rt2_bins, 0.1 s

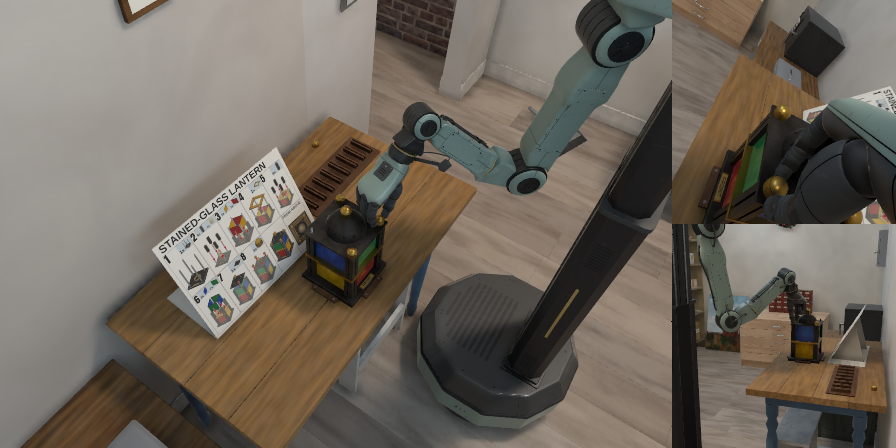R 373 352 221, 1 0 -100, 28 96 1, 9, tips 19 37 149, 22 76 151, 8 54 84, -13 50 75. Base. Camera -16 1113 1285, 34 -51 -79, -82 -57 1

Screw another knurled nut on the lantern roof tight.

0 128 128 128 128 128 128 231 127 122 129 127 133 129 128 128 128 128 128 128 128 128 128
